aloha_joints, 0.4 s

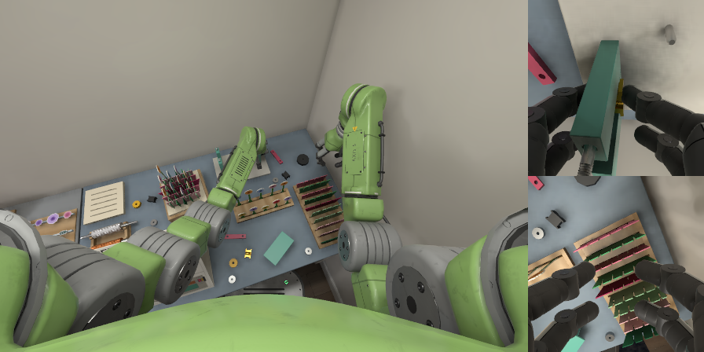R joints 4 -25 86 53 125 143 -143, 483 -220 243, 5 1 -100, -11 -99 -2, 30, tips 18 -23 146, 18 23 146, -18 23 146, -18 -23 146. L joints -20 22 7 61 149 76 103, 644 38 56, 44 0 -90, -20 97 -10, 15, tips 18 10 147, 18 -21 150, -18 -24 147, -18 24 146. Torso joints 802. Base. Head 0 62. Camera 98 -1 850, 47 0 -88, 0 -100 0
[-0.340, 0.376, 0.118, 1.068, 2.603, 1.329, 1.803, 0.12, 0.018, 0.010, 0.147, 0.018, -0.021, 0.150, -0.018, -0.024, 0.147, -0.018, 0.024, 0.146, 0.064, -0.437, 1.501, 0.918, 2.178, 2.496, -2.503, 0.24, 0.018, -0.023, 0.146, 0.018, 0.023, 0.146, -0.018, 0.023, 0.146, -0.018, -0.023, 0.146, 0.802, 0.000, 0.000, 0.000, 0.000, 1.081]

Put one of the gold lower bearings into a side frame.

[-0.340, 0.374, 0.121, 1.071, 2.602, 1.334, 1.799, 0.15, 0.018, 0.011, 0.147, 0.018, -0.024, 0.149, -0.018, -0.026, 0.147, -0.018, 0.026, 0.146, -0.029, -0.509, 1.476, 0.932, 2.160, 2.528, -2.432, 0.24, 0.018, -0.023, 0.146, 0.018, 0.024, 0.146, -0.018, 0.024, 0.146, -0.018, -0.024, 0.146, 0.802, 0.000, 0.000, 0.000, 0.000, 1.081]
